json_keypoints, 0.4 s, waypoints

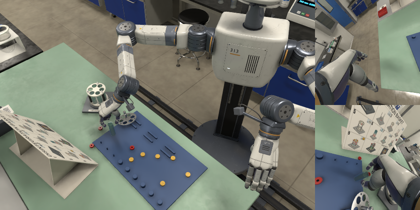R 502 -503 92, 3 -5 -100, 64 -76 6, 25, tips 15 19 124, 15 73 126, 7 44 74, -10 40 66, -21 39 59. L 608 112 230, 0 0 -100, -100 0 0, 96, tips 15 12 123, 21 -106 124, 4 -106 125, -13 -107 122, -28 -104 102. Base. Camera 1084 14 1008, -61 -28 -74, -37 93 -6
{"right": {"points": [497.8, -496.5, 211.9, 487.5, -485.9, 90.8, 516.2, -519.9, 93.6], "thumb": [14.8, 19.0, 124.4], "index": [15.2, 73.4, 125.8], "middle": [6.6, 43.9, 74.4], "ring": [-9.9, 40.4, 66.0], "little": [-21.5, 39.0, 59.5]}, "left": {"points": [608.5, 111.9, 349.9, 550.4, 111.8, 229.9, 666.4, 111.9, 229.8], "thumb": [15.1, 12.0, 123.1], "index": [21.1, -105.7, 124.2], "middle": [4.0, -106.2, 125.3], "ring": [-12.5, -106.9, 121.5], "little": [-28.1, -104.4, 102.2]}, "base": [0.0, 0.0, 0.000]}

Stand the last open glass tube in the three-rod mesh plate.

{"right": {"points": [497.7, -501.0, 235.5, 489.4, -489.6, 114.7, 515.1, -520.7, 116.7], "thumb": [15.3, 21.8, 124.9], "index": [15.3, 71.5, 125.4], "middle": [6.6, 44.0, 74.5], "ring": [-10.0, 40.4, 65.7], "little": [-21.3, 39.1, 59.2]}, "left": {"points": [608.4, 112.0, 349.9, 550.3, 111.9, 230.0, 666.3, 112.0, 229.9]}}
